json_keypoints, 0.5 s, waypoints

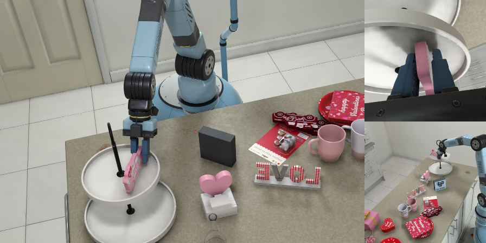R 792 -307 218, 42 -19 -88, 41 91 0, 23. Camera 1947 -305 1321, -76 9 -65, 20 97 -10
{"arm": {"points": [740.8, -283.6, 324.0, 782.8, -326.3, 217.9, 800.4, -287.4, 217.8]}}

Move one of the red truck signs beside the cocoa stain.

{"arm": {"points": [725.6, -276.0, 355.5, 757.4, -341.8, 249.5, 795.5, -256.5, 249.1]}}
